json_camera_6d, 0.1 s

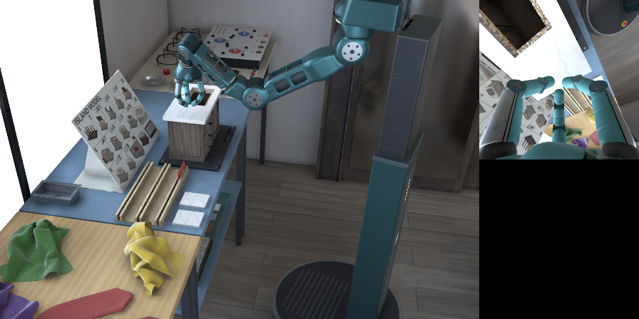R -177 -201 1924, 0 85 52, 26 50 -82, 15, tips 0 -18 151, 13 7 150, -13 8 150. Base. Camera 1120, 1 -84 -54
{"arm": {"position": [-0.177, -0.201, 1.924], "rotation": [0.965, -0.135, 0.225, 0.263, 0.505, -0.822], "gripper": 0.015, "thumb": [0.000, -0.018, 0.151], "index": [0.013, 0.007, 0.150], "middle": [-0.013, 0.008, 0.150]}, "base": [0.000, 0.000, 0.000]}

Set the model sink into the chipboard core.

{"arm": {"position": [-0.179, -0.198, 1.916], "rotation": [0.955, -0.145, 0.257, 0.295, 0.498, -0.816], "gripper": 0.028, "thumb": [0.000, -0.022, 0.153], "index": [0.020, 0.011, 0.152], "middle": [-0.019, 0.011, 0.153]}, "base": [0.000, 0.000, 0.000]}
